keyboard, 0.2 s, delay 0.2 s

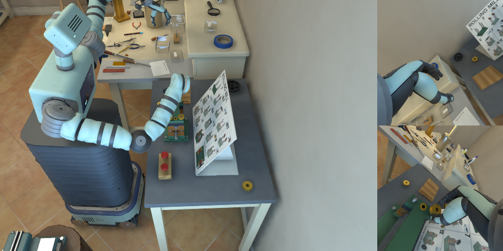R -38 936 993, -1 100 0, 12 0 99, 12, tips 13 23 104, 13 57 105, 5 38 53. L -138 731 1310, 0 100 0, -99 0 -14, 48, tips 13 -9 104, 17 -69 106, 4 -70 105. Base. Camera 1113, 0 75 66, 100 0 0

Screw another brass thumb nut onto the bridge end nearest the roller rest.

R> a1 f2 x12
